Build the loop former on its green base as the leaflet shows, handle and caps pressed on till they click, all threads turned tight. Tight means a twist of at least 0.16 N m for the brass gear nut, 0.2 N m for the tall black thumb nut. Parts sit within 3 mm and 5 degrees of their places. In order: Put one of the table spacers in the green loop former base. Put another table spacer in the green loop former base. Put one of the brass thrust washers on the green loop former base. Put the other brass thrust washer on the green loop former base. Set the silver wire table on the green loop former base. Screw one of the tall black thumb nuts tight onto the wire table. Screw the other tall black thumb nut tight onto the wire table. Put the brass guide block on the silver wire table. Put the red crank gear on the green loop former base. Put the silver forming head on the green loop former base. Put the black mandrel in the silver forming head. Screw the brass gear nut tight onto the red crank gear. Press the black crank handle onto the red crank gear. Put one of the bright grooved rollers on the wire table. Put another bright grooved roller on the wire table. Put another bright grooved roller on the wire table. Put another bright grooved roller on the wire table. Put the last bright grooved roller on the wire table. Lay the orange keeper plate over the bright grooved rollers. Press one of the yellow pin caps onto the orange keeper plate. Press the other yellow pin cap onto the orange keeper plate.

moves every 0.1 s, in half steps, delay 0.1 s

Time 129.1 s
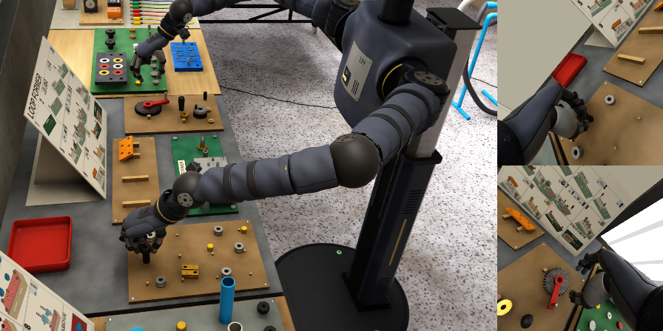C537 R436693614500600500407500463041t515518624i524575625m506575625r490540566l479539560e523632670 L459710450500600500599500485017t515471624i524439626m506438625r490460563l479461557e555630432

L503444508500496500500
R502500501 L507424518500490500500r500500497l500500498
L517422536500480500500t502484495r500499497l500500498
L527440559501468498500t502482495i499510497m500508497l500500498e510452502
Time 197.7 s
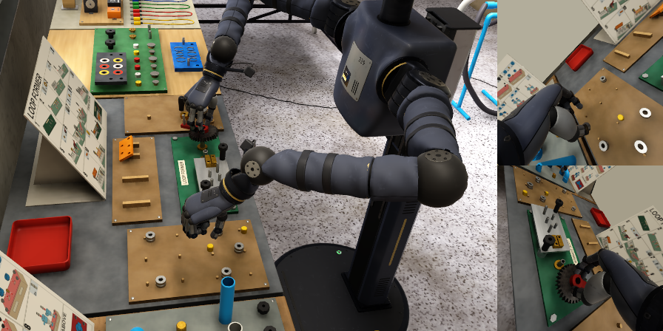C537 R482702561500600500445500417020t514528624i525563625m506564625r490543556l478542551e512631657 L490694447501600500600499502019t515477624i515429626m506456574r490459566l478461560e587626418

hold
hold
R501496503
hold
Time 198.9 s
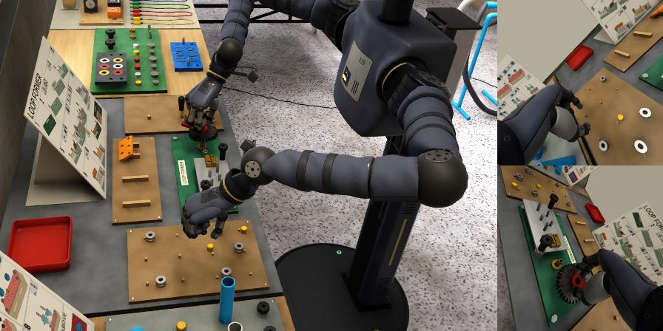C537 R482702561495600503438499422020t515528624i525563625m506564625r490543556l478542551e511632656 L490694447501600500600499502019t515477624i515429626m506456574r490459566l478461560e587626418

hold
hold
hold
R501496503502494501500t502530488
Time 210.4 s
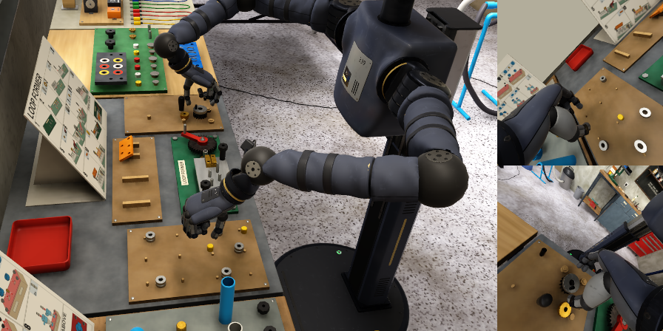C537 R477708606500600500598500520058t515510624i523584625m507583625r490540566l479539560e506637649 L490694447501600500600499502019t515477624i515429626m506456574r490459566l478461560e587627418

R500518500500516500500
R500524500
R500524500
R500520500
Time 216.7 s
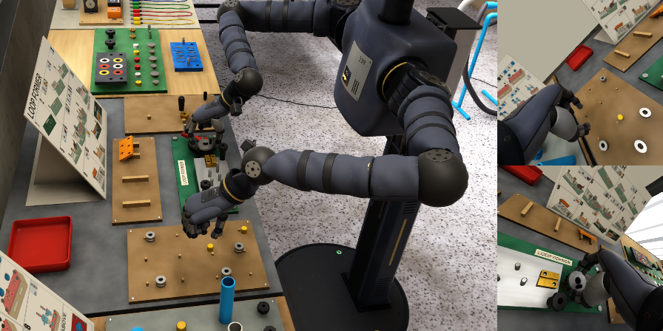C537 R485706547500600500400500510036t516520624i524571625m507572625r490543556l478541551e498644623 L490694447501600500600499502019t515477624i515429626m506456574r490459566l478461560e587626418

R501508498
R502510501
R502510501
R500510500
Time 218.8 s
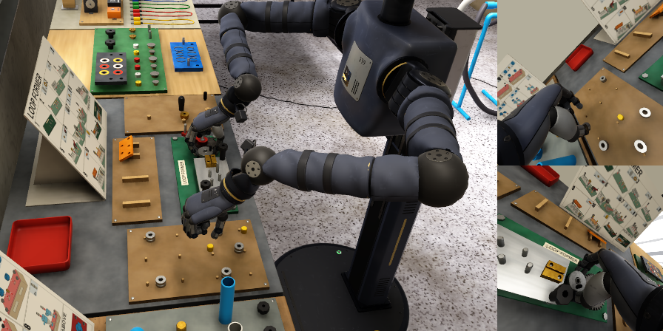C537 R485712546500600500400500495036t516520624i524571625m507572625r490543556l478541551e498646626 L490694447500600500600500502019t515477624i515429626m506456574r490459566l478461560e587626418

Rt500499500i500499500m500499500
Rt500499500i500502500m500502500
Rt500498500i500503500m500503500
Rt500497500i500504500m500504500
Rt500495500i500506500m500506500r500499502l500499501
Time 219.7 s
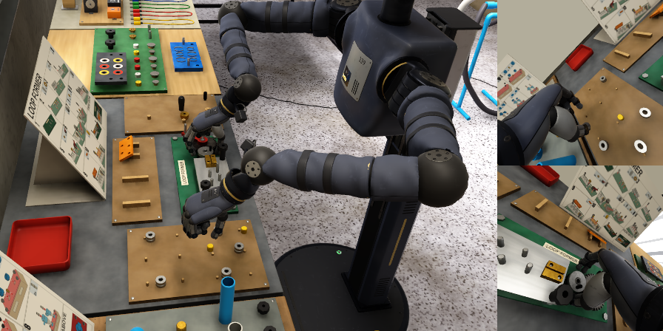C537 R485712546500600500400500495052t515513624i524580625m507580625r490540560l479539555e498646626 L490694447501600500600499502019t515477624i515429626m506456574r490459566l478461560e587626418

Rr500500502l500501503
Rr500500502
R500488500r500500502l500500503
R501468503r500500502
R499444508500498500500r500500502e499466517
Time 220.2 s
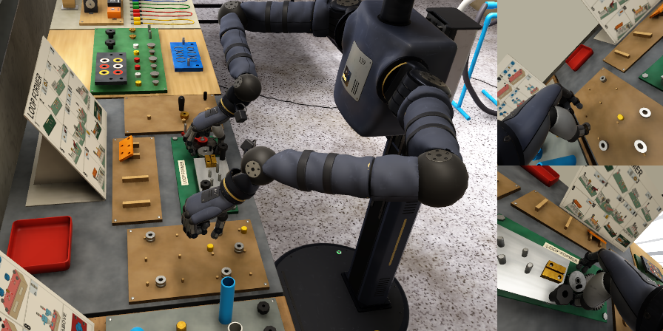C537 R485711546500600500400500495052t515513624i524580625m507580625r490540563l478540558e498645626 L490694447501600500600499502019t515477624i515429626m506456574r490459566l478461560e587626418

R499428517r500500502e501454529
R498424536500494500500e509454550
R496434561500490500500e521460579
R494452580500486500500e536470598
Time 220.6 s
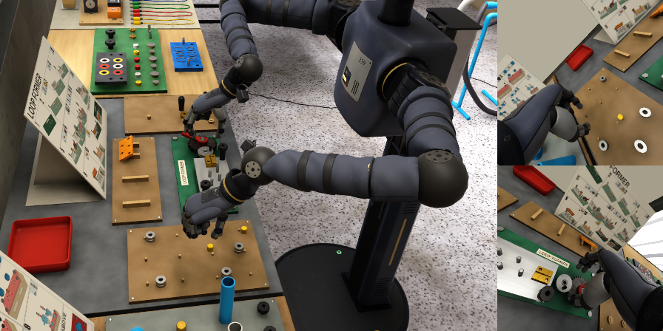C537 R484696552500600500400500492052t515513624i524580625m507580625r490540566l478539559e501635637 L490694447501600500600499502019t515477624i515429626m506456574r490459566l478461560e587626418

R493476593500484500500e549482608
R492492599500484500500e563492616
R491498598500484500500e573496610
R493502588501484498500
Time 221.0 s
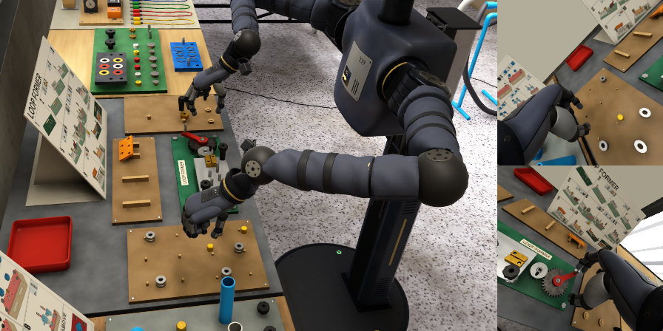C537 R483691569500600500402500482052t515513624i524580625m507580625r490540566l478539559e509633655 L490694447500600500600500502019t515477624i515429626m506456574r490459566l478461560e587626418

R493504577500486500500
R496508561500490500500
R496512544500494500500
R497512527500496500500
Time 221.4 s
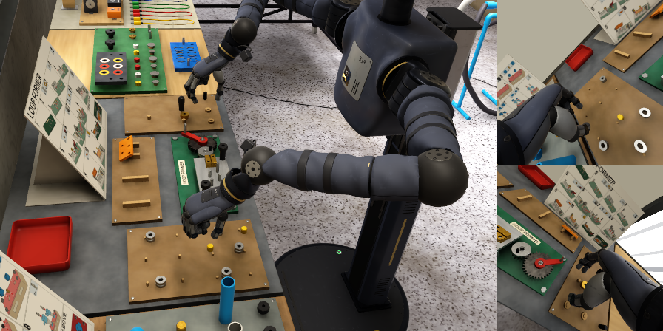C537 R482692586500600500404500472052t515513624i524580625m507580625r490540566l478539559e524633672 L490694447500600500600500502019t515477624i515429626m506456574r490459566l478461560e587626418

R499508513
hold
hold
hold
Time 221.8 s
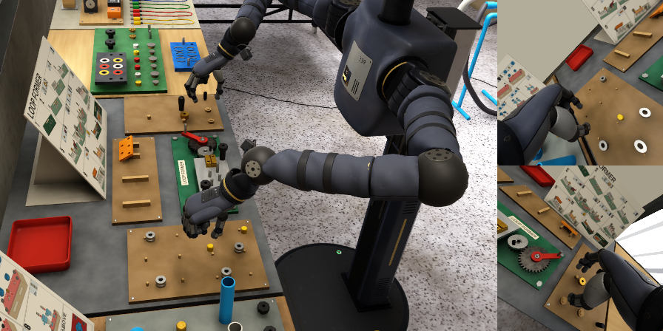C537 R482694589500600500405500470052t515513624i524580625m507580625r490540566l478539559e528634675 L490694447501600500600499502019t515477624i515429626m506456574r490459566l478461560e587626418

Ri499502500m500499500
Rt500494501i498508502m499490497
Rt500485501i495516501m498471479
Rt500479499i494521499m499466460
Rt500481498i494517497m501478460
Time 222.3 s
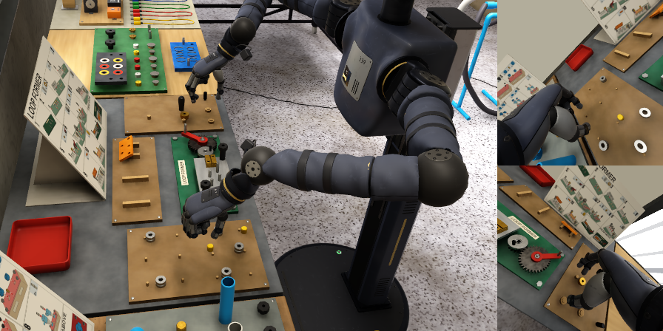C537 R482694589500600500404500470056t515507625i522589627m505567619r490540566l478539559e528634674 L490694447500600500600500502019t515477624i515429626m506456574r490459566l478461560e587626418

Ri496509497m501491474
Rm501499488
Rm500499494
Rm500500496
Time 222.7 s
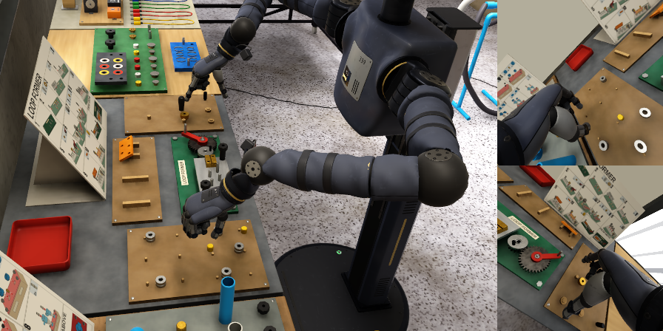C537 R482694589500600500404500470071t515488623i516605624m506544578r490540566l478539559e528634674 L490694447500600500600500502019t515477624i515429626m506456574r490459566l478461560e587626418

hold
hold
hold
R498504519500496500500t500510502i499488502
R496508540500492500500t500517502i499481502
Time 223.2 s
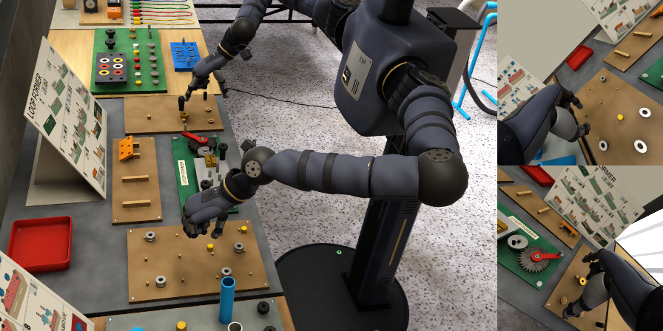C537 R482694589500600500404500470072t515488623i515606623m506544574r490540566l478539559e528634674 L490694447501600500600500502019t515477624i515429626m506456574r490459566l478461560e587626418

R495510563500490500500t500516501i500483501
R494514580500488500500t500511500i500488500
R494516591500484500500t500510500i500488500
R493518597500484500500t500514500i500487500
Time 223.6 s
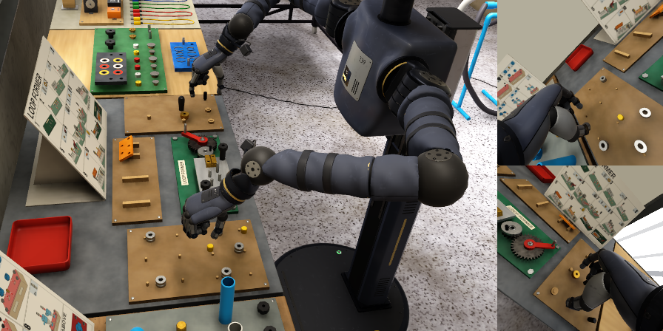C537 R481696604500600500407500462043t515506625i515584625m506544574r490540566l478539559e544635684 L490694447500600500600500502019t515477624i515429626m506456574r490459566l478461560e587626418

R493520597500484500500t500512500i500488500
R493524593500484500500t500510500i500490500
R494528580500486500500t500509500i500495500
R494532565500488500500t500499500i500499500
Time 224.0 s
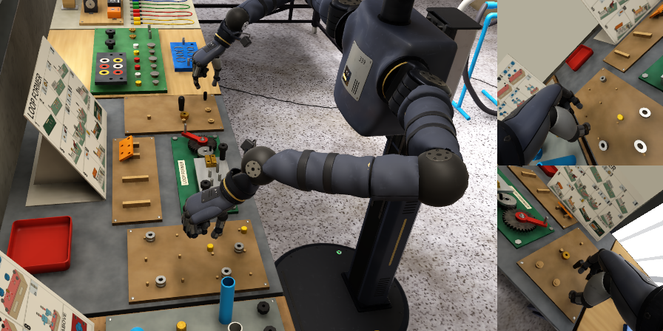C537 R480700622500600500412500453023t515519625i515571625m506544574r490540566l478539559e557635689 L490694447500600500600500502019t515477624i515429626m506456574r490459566l478461560e587626418

R495532541500492500500t501504499i501493499m500500499r500500499
R499532523t500503500i500498500m500500501r500500501
R500520511t500506499i500496499m501500500r500499500
Rt501512498i501491498m500500498r500500498l501500498
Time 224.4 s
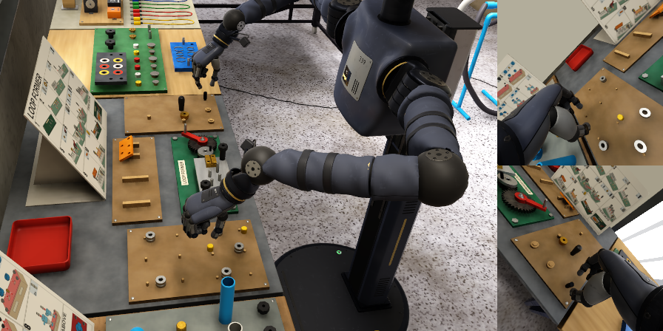C537 R479707632500600500415500448016t515524624i516566625m506543574r490540565l478539559e561635690 L490694447500600500600500502019t515477624i515429626m506456574r490459566l478461560e587626418

Rt500502500i500499500m499500500r500501500l501500500
Rt500505499i500496499m500500499r500501499l500500499
Rt499495501i499506501m500500502r500500502l500500501
hold
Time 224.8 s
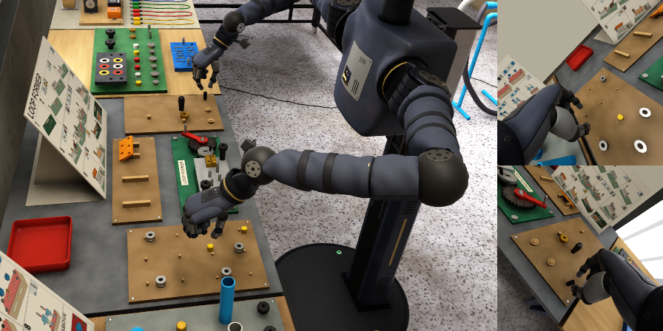C537 R479708632500600500415500448007t515530624i516563624m506543573r490541565l479539559e561635690 L490694447500600500600500502019t515477624i515429626m506456574r490459566l478461560e587626418

R499500497
hold
hold
hold
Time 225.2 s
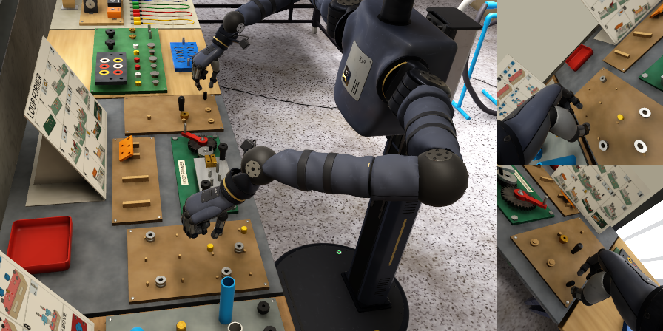C537 R479708632500600500415500448013t515527624i515567625m506543575r490540566l479539559e560635690 L490694447501600500600500502019t515477624i515429626m506456574r490459566l478461560e587626418

R500508500
R499518502
R499524502500498500500
R500526500
R502522501
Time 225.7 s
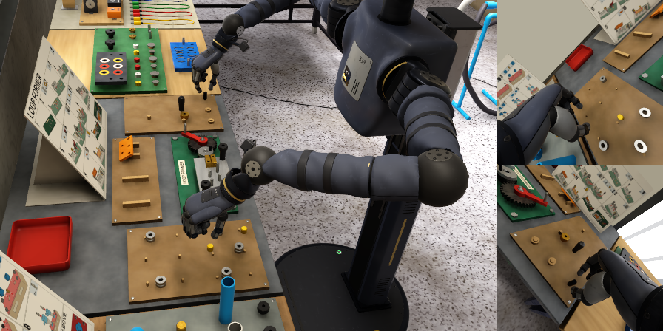C537 R478711632500600500415500447013t515527624i515567625m506543575r490540566l479539559e559635689 L490694447500600500600500502019t515477624i515429626m506456574r490459566l478461560e587626418

R502518501
R500510500
hold
hold
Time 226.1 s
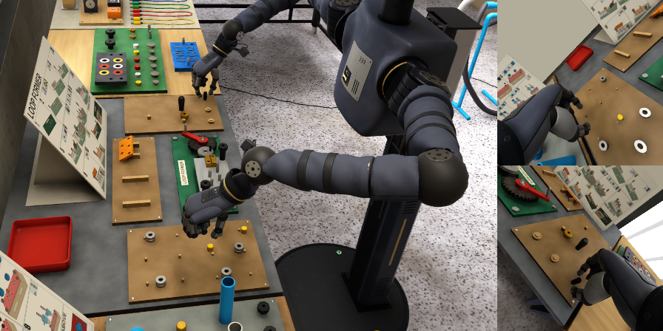C537 R479715632500600500415500447013t515527624i515567625m506543575r490540566l479539559e558636689 L490694447500600500600500502019t515477624i515429626m506456574r490459566l478461560e587626418

hold
Rt500505500i500497500
hold
Rt500505500i500497500
Rt500504500i500496500
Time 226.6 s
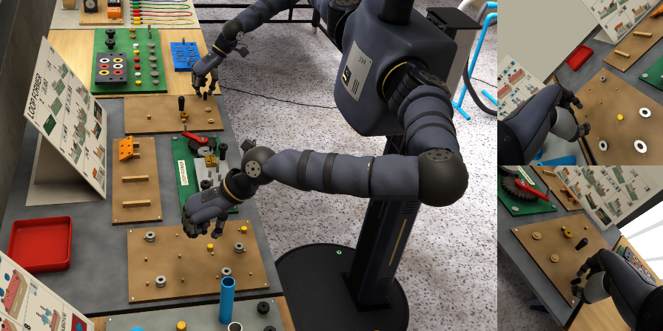C537 R479715632500600500415500447008t515531624i515564625m506543575r490540566l479539559e558636689 L490694447500600500600500502019t515477624i515429626m506456574r490459566l478461560e587626418

Rt500504500
Rt500504500i500496500
Rt500504500i500496500
Rt500504500i500496500
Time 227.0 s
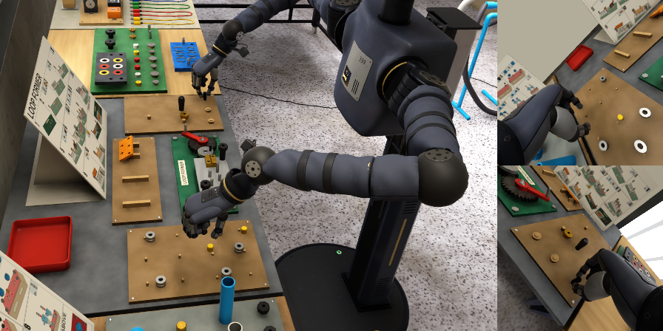C537 R479715632500600500415500447002t515535624i515561625m506543575r490540566l479539559e558636689 L490694447500600500600500502019t515477624i515429626m506456574r490459566l478461560e587626418

Rt500502499i500499499
Rt501506498i501495498m500500498r500500498l500500499
Rt501508497i501492497m500500497r500500497l501500497
hold
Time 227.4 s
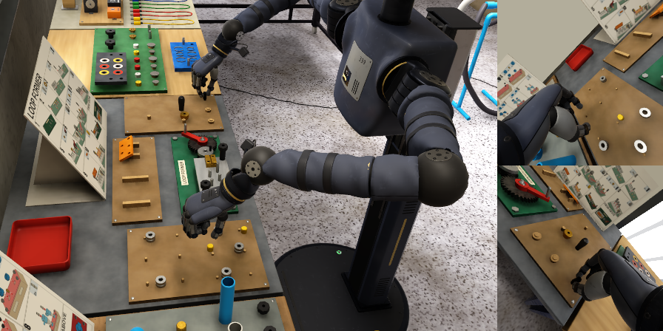C537 R479715632500600500415500447000t515536624i516560625m506544574r490540565l479539559e558636689 L490694447501600500600500502019t515477624i515429626m506456574r490459566l478461560e587626418

R500492500m500500497r500500497
R500476500m500500497r500500497l500500498
R502456496m500500497l500500498
R501436492m500500497r500500497l500500498
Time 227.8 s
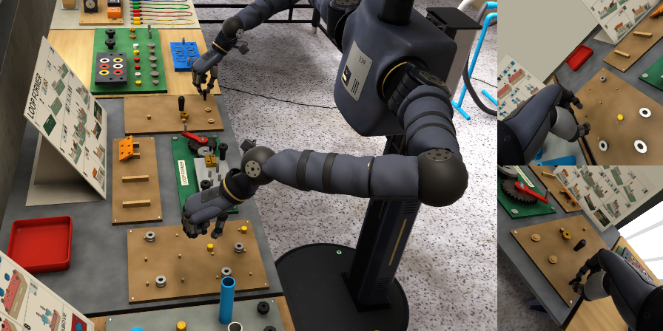C537 R478712632500600500415500447000t515536624i516559625m506544570r490540562l479539556e559636689 L490694447501600500600499502019t515477624i515429626m506456574r490459566l478461560e587626418

R503426473500494500500m500500497r500500497l500501498
R506432446500486500500
R506450420500482500500m500500497r500501497l500501498
R506472405500478500500
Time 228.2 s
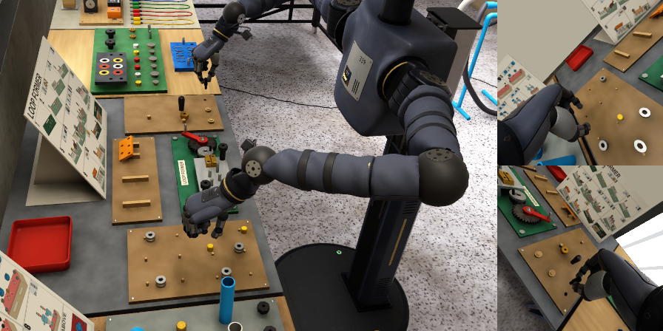C537 R480696622500600500420500440000t515536624i516559625m507544566r490540558l479540553e557635689 L490694447500600500600500502019t515477624i515429626m506456574r490459566l478461560e587626418

R507488398500476500500
R509496397500476500500m500501498r499501499l500501499e426496470 Le499500502
R509498397498476499500e421492466
R507498398500476500500e420492457
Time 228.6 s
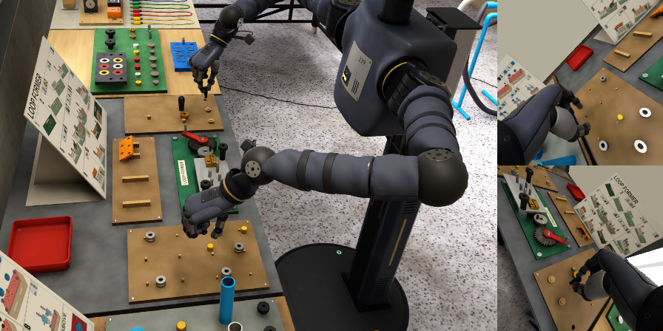C537 R481695600500600500432500427000t515536624i516559625m507545564r490541557l478541551e542634683 L490694447500600500600500502019t515477624i515429626m506456574r490459566l478461560e587626418

R509502397500476500500m500500499r500502499e420496453
R509500397500476500500e423496447
R509500397498476499500e425496442
R509498397498476499500
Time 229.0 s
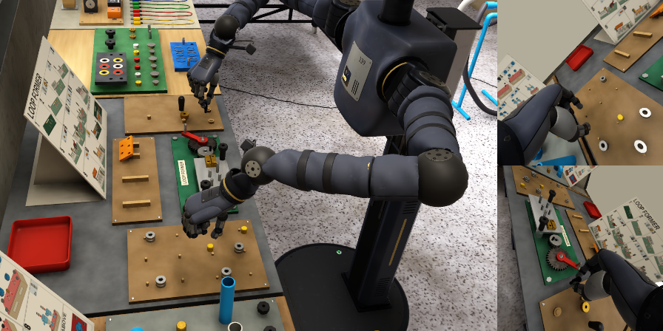C537 R482695578500600500446500416000t515536624i516559625m507545563r490543556l478542551e525633672 L490694447501600500600499502019t515477624i515429626m506456574r490459566l478461560e587626418

R509498397499476502500
R508500399499476502500
R509502408498478499500
R508504421498482499500e456500435
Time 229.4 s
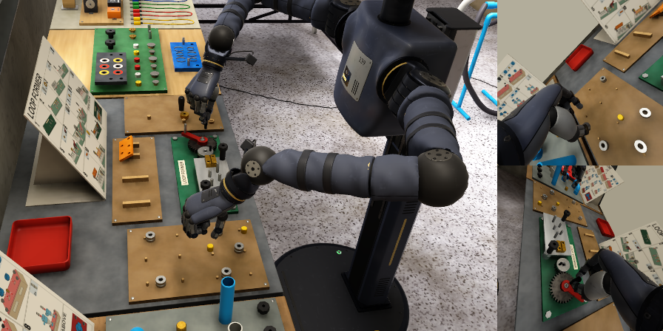C537 R484695559500600500459500409000t515536624i516559625m507545563r490543556l478542551e513634660 L490694447500600500600500502019t515477624i515429626m506456574r490459566l478461560e587626418

R504508439497486501500e467502449
R505512459497490501500e480504465
R503512477
hold
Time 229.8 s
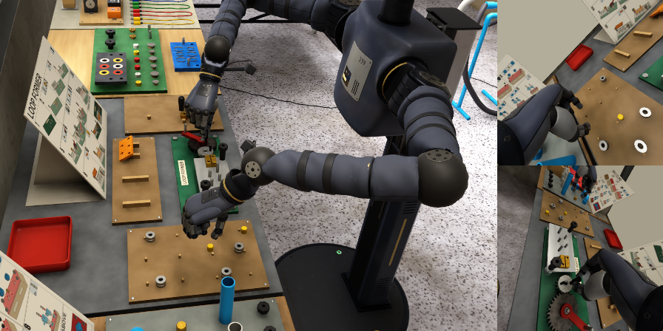C537 R485697547500600499468499405000t515536624i516559625m507545563r490543556l478542551e506634649 L490694447501600500600499502019t515477624i515429626m506456574r490459566l478461560e587626418

R500500500
hold
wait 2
R499510502498498499500
R501520503
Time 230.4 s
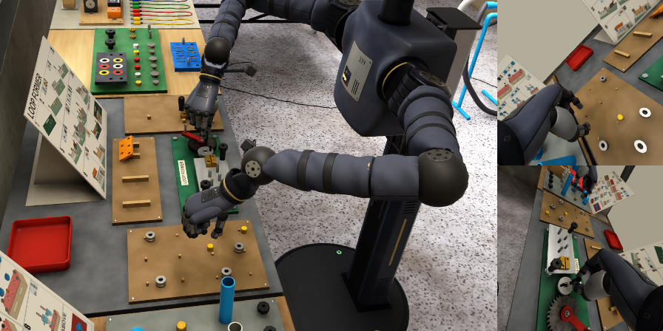C537 R485697546500600499468499405000t515536624i516559625m507545563r490543556l478542551e505635648 L490694447500600500600500502019t515477624i515429626m506456574r490459566l478461560e587626418

R501522503499500497500
R501516503
R500510500498500499500
R500508500
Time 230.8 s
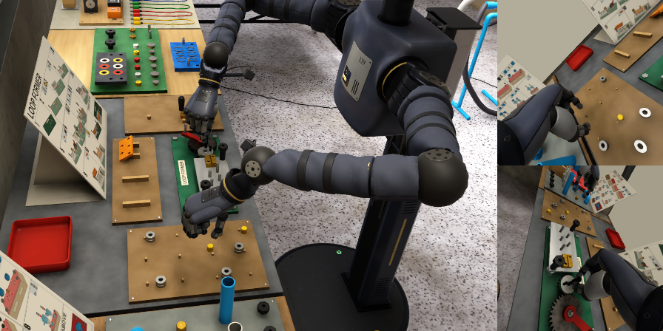C537 R485701547502600498469498405000t515536624i516559625m507545563r490543556l478542551e506637648 L490694447501600500600499502019t515477624i515429626m506456574r490459566l478461560e587626418

R500506500
R499506502
R500506500
R500506500
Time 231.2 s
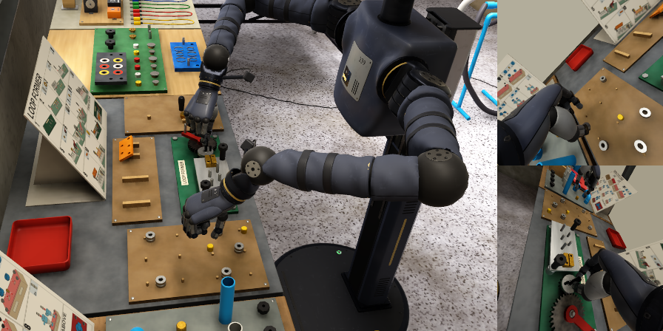C537 R485703547502600497469498405000t515536624i516559625m507545563r490543556l478542551e506638648 L490694447501600500600500502019t515477624i515429626m506456574r490459566l478461560e587626418

R500506500
R500506500
hold
hold
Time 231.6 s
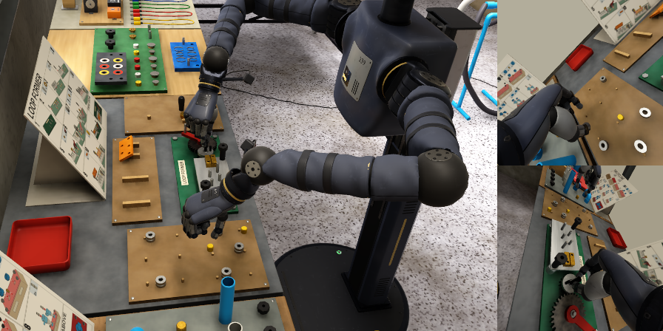C537 R485704547501600497469498405000t515536624i516559625m507545563r490543556l478542551e506639648 L490694447501600500600500502019t515477624i515429626m506456574r490459566l478461560e587626418

hold
hold
R502500501
hold
R501500503
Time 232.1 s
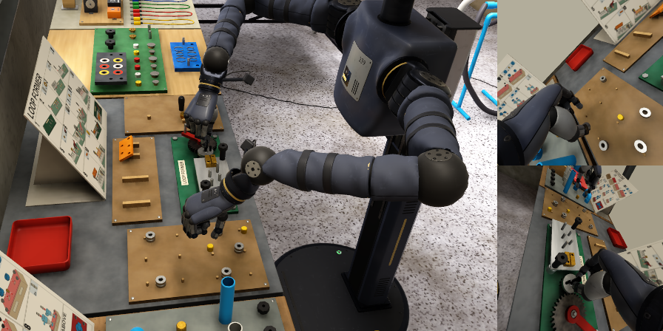C537 R485704547501600497469498405000t515536624i516559625m507545563r490543556l478542551e506639648 L490694447501600500600499502019t515477624i515429626m506456574r490459566l478461560e587626418

hold
hold
hold
R500508500
R500514500
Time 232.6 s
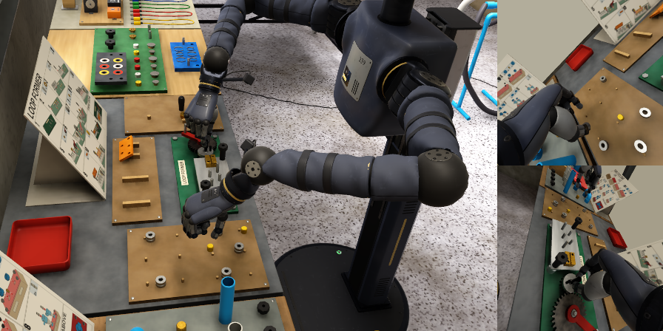C537 R485704547501600497469498405000t515536624i516559625m507545563r490543556l478542551e506639648 L490694447501600500600499502019t515477624i515429626m506456574r490459566l478461560e587626418

R502514501
R500508500
hold
hold
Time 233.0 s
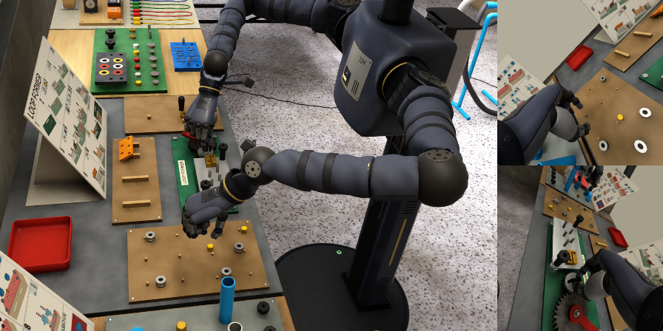C537 R485707547502600497469498405000t515537624i516559625m507545563r490543556l478542551e506640648 L490694447501600500600499502019t515477624i515429626m506456574r490459566l478461560e587626418

hold
Rt501504499i501496499
Rt501500500i500499500
Rt500498500i500502500
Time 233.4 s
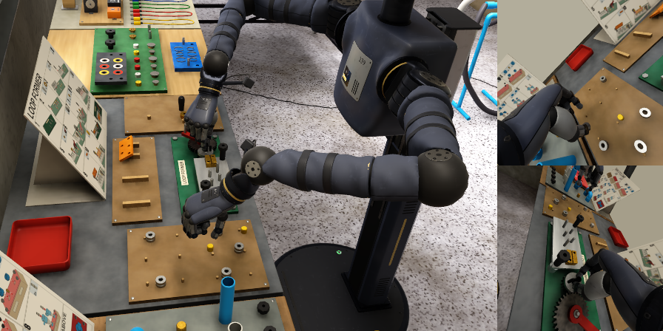C537 R485707547502600497469498405001t515536624i516559625m507545563r490543556l478542551e506640648 L490694447501600500600499502019t515477624i515429626m506456574r490459566l478461560e587626418

Rt500497500i500503500
Rt500496500i500504500
hold
Rt500496500i499502500m500499505r500498504l500499501
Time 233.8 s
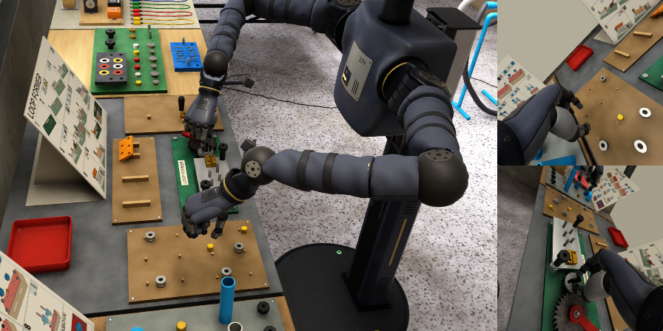C537 R485707547501600497469498405006t515532624i516563625m507545563r490543556l478542551e506640648 L490694447500600500600500502019t515477624i515429626m506456574r490459566l478461560e587626418

Rt500497500m500499504l501498505
Rm500499508r500498507l500499504
R502500501500498500500i500501500r500500504l500499503
R502490501502498501500t500499500r500500504l500500502
